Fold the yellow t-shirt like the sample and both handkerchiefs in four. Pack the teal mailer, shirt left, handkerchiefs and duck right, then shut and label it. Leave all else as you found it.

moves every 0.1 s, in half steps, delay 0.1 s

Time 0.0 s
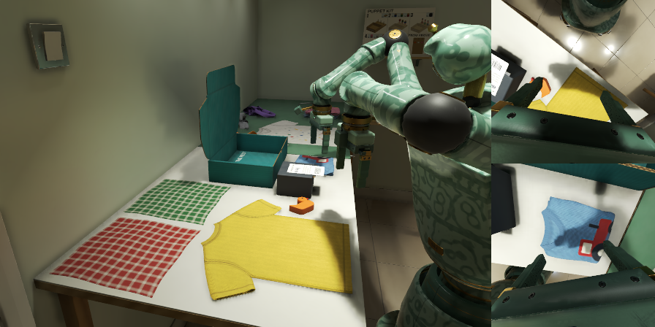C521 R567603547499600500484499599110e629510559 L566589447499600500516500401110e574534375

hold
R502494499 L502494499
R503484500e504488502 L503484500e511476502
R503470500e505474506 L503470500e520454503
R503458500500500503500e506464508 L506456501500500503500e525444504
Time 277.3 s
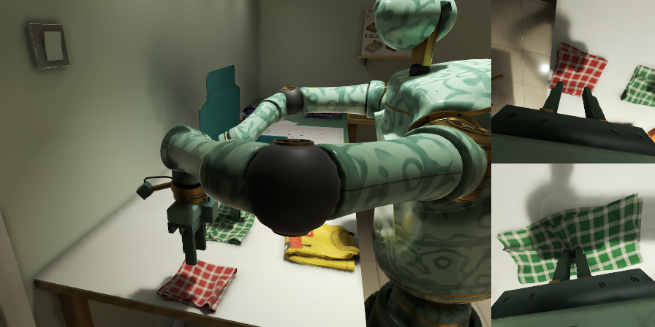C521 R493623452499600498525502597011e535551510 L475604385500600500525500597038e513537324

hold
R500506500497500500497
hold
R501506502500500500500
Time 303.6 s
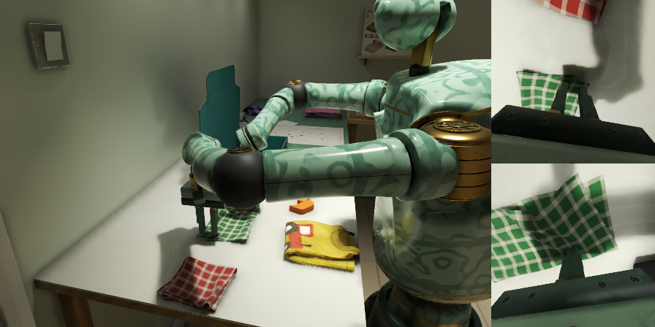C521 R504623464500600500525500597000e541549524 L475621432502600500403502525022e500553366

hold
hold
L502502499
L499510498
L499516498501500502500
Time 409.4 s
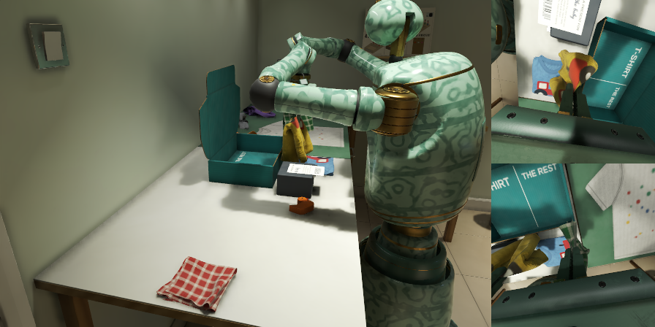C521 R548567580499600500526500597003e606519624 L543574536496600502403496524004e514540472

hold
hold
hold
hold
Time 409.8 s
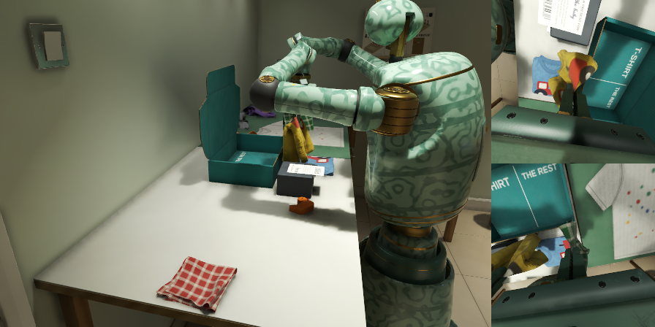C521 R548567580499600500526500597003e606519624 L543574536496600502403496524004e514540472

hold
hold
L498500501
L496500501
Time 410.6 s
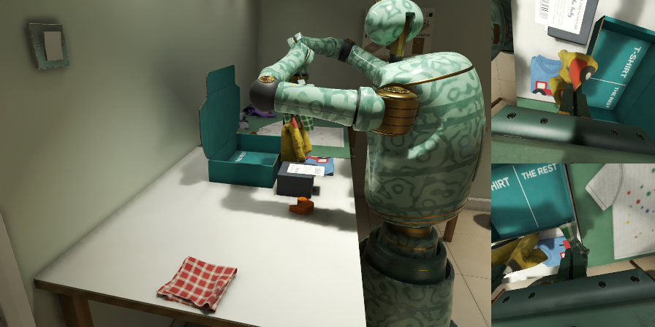C521 R548567580499600500526500597003e606519624 L540575536496600501403495524004e514540472

L475506506
L472506506501500502500
L472506506
L474506505501500504500
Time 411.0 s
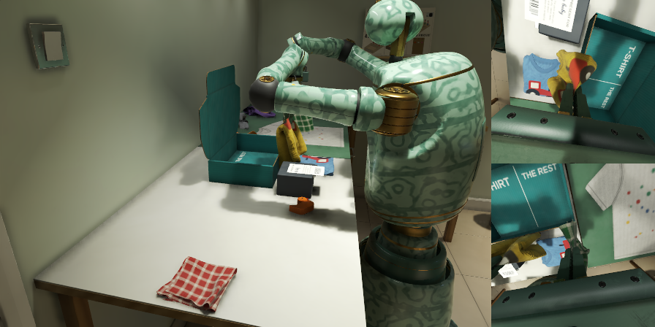C521 R548567580499600500526500597003e606519624 L535577538494600502403494523004e514540471

L474506505
L472506506501500504500
L471506504501500504500
L474506502501500504500
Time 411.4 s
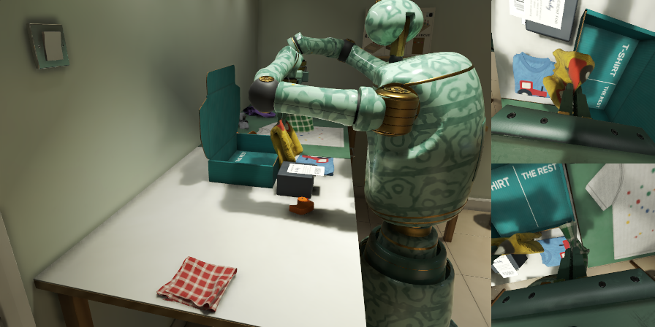C521 R548567580499600500526500597003e606519624 L528578539491600502403491523004e514540470

L474506502501500504500
L474506502502500506500
L474508502
L476508501501498504500
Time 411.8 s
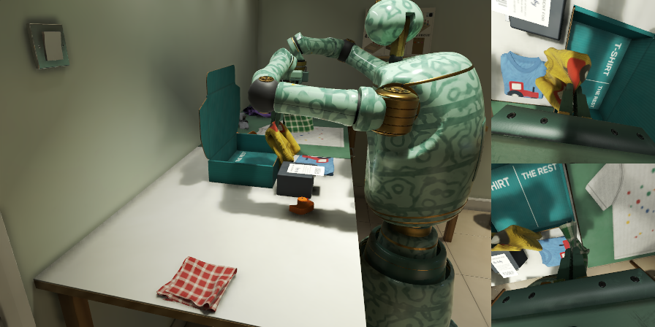C521 R548567580499600500526500597003e606519624 L523580539488599503404488523004e513540469

L476510501501500504500
L476512501502500503500
L476514498502500503500
L476516498
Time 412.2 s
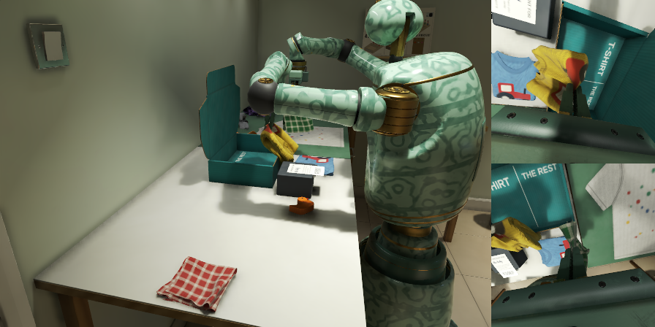C521 R548567580499600500526500597003e606519624 L518582540486599503404486523004e513541467

L479518498501500504500
L483518498
L486514498
L489510498501500502500
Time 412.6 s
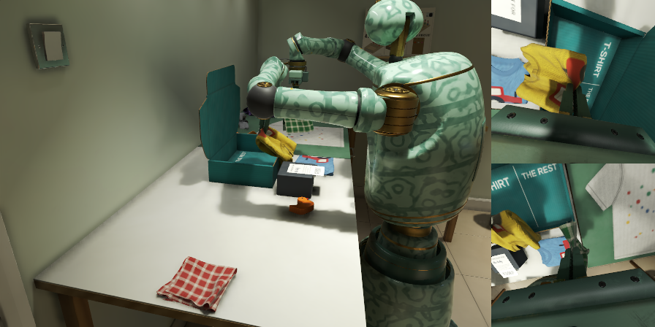C521 R548567580499600500526500597003e606519624 L513587539484599504404484523004e512544466

L493508498
L496504498
hold
hold
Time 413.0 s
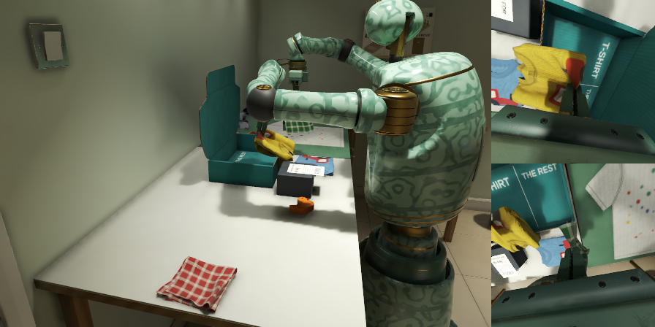C521 R548567580499600500526500597003e606519624 L512588539483599504404483523004e512544466

hold
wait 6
L499500498
L499502498
L496506498
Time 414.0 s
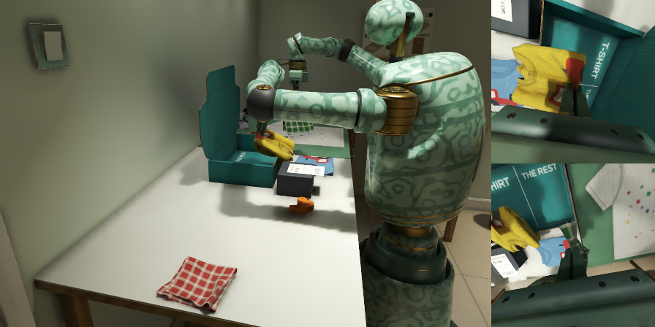C521 R548567580499600500526500597003e606519624 L512588539483599504404483523004e512545465

L494508495
L491512494500498503500e498516494
L490516493
L488518491500500503500
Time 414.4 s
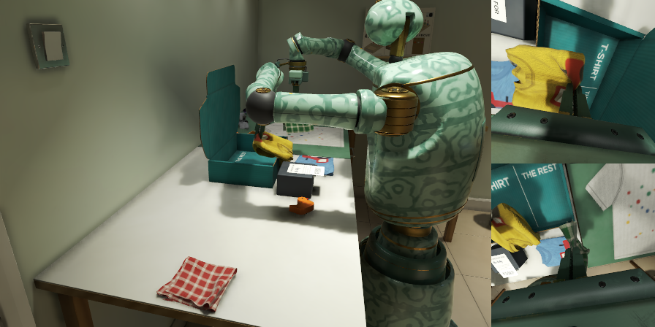C521 R548567580499600500526500597003e606520624 L510591538482598504404482522004e512547464

L488520491
L488520491501500502500
L488520491
L488522491501500502500
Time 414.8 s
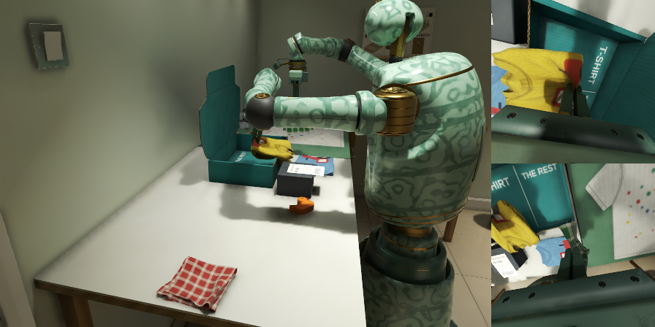C521 R548567580499600500526500597003e606520624 L507595536481598504404481523004e511550462

L490522490500500503500
L490522490
L490524490501500502500
L493524490501500502500
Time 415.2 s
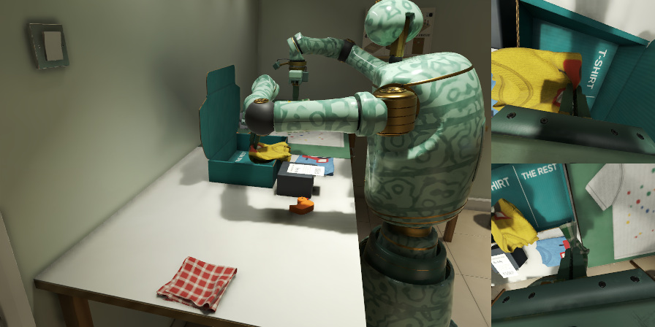C521 R548567580499600500526500597003e606520624 L505601534480598504405480523004e511553460

L496522491
L497522492501500504500
L497522492
L497520492
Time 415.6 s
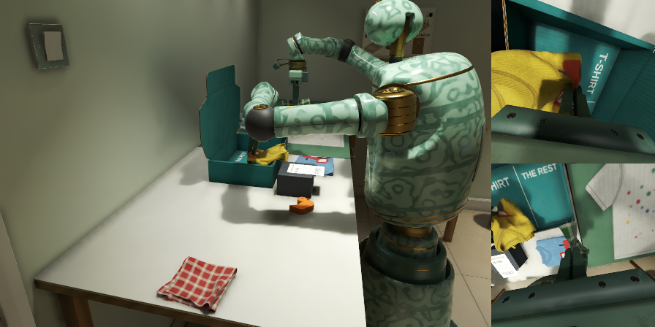C521 R548567580499600500526500597003e606520624 L503606533478597505405478523004e511556458

L497518492501500502500
L500516493501500504500
L501512494
L500506497
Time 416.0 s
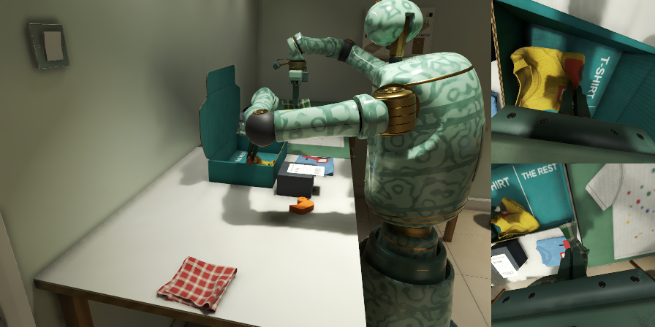C521 R548567580499600500526500597003e606520624 L503609531476597505406476523004e511559456

L500504500
hold
L502500499
hold
hold
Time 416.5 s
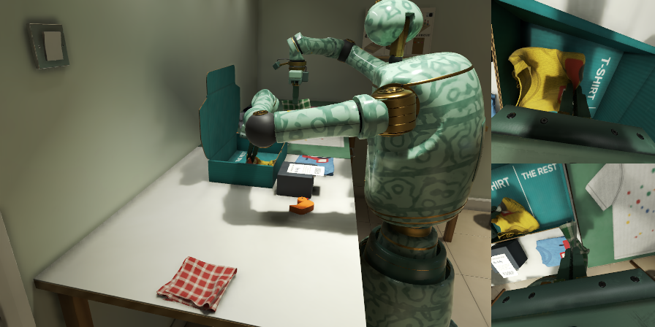C521 R548567580499600500526500597003e606520624 L503610531476597505406476523004e512559456

L499500498
L499502498501500502500
L495506496
L492508496501500504500
L486510495501500504500
